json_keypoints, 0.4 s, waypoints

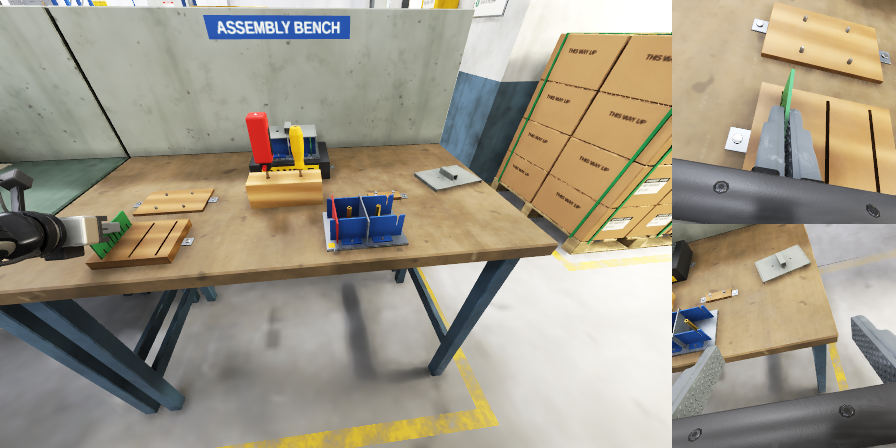R 376 -398 294, 83 15 -54, 17 -98 0, 110. L 488 488 53, 81 13 -58, 16 -99 0, 2. Base. Camera 126 4 372, 78 4 -63, 5 -100 0
{"right": {"points": [276.6, -415.2, 358.8, 364.6, -333.6, 293.9, 387.2, -461.6, 293.8]}, "left": {"points": [391.4, 472.9, 122.2, 489.9, 477.4, 52.9, 486.4, 499.6, 52.9]}, "base": [0.0, 0.0, 0.000]}

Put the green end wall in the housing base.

{"left": {"points": [392.3, 473.3, 140.8, 490.6, 478.9, 71.5, 487.4, 498.7, 71.4]}, "base": [0.2, 0.0, 0.000]}
